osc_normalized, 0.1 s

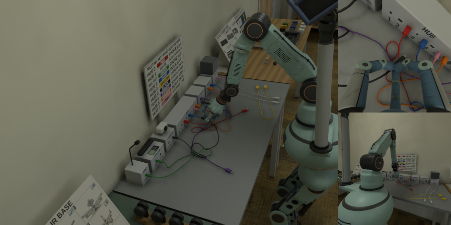R 507 21 874, 54 10 -83, 12 -99 -4, 1, tips 0 -8 133, 6 4 129, -7 7 134. Base. Camera -65 1486 1977, 40 -73 -55, -90 -42 -9

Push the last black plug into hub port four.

[0.072, -0.024, -0.030, -0.020, -0.001, 0.078, 1.00, 0.000, 0.000, 0.000, 0.006, 0.000, 0.006, -0.003, 0.001, 0.006, 0.000, 0.000, 0.000]
